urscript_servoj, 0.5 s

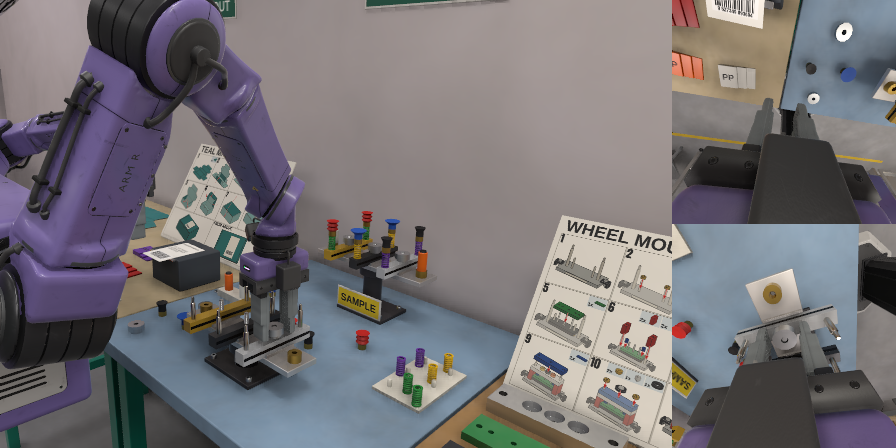R joints 168 18 16 127 -12 -57 142, 393 -196 98, 0 0 -100, -100 9 0, 38. L joints 117 63 90 130 -22 -124 114, 351 193 171, 0 0 -100, 3 -100 0, 28. Torso joints 675. Base. Camera -80 -779 477, 69 67 -27, 70 -71 4
servoj([2.9274, 0.3087, 0.2850, 2.2199, -0.2126, -0.9943, 2.4803]) # right
rq_move(152) # right
servoj([2.0359, 1.0965, 1.5628, 2.2747, -0.3902, -2.1602, 1.9967]) # left
rq_move(179) # left
set_torso([0.675])
set_base([0.000, 0.000, 0.0000])

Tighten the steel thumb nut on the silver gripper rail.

servoj([2.8587, 0.4847, 0.3781, 2.2204, -0.4018, -1.1022, 2.0703]) # right
servoj([2.0355, 1.0959, 1.5627, 2.2734, -0.3901, -2.1605, 1.9962]) # left
set_base([0.000, 0.000, -0.0004])
